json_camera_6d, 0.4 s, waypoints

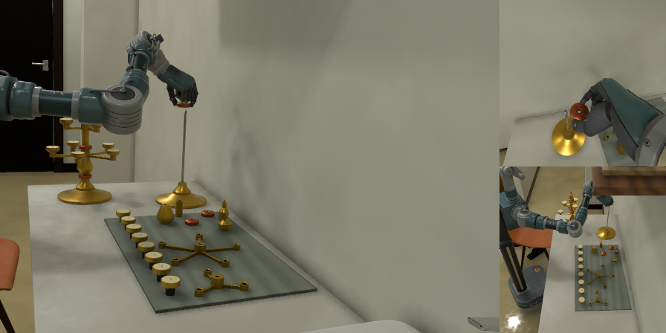R -204 -199 1673, 1 75 66, 99 9 -11, 24, tips 16 18 124, 15 68 125, 7 45 63, -10 43 56, -22 42 51. Base. Camera 495, 7 -98 -20
{"arm": {"position": [-0.204, -0.199, 1.673], "rotation": [0.147, -0.657, 0.739, 0.989, 0.094, -0.114], "gripper": 0.024, "thumb": [0.016, 0.018, 0.124], "index": [0.015, 0.068, 0.125], "middle": [0.007, 0.045, 0.063], "ring": [-0.010, 0.043, 0.056], "little": [-0.022, 0.042, 0.051]}, "base": [0.000, 0.000, 0.000]}

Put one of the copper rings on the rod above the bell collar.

{"arm": {"position": [-0.201, -0.198, 1.706], "rotation": [0.147, -0.657, 0.740, 0.989, 0.094, -0.114], "gripper": 0.009, "thumb": [0.017, 0.033, 0.122], "index": [0.017, 0.055, 0.122], "middle": [0.007, 0.044, 0.063], "ring": [-0.011, 0.042, 0.056], "little": [-0.022, 0.042, 0.051]}, "base": [0.000, 0.000, 0.000]}
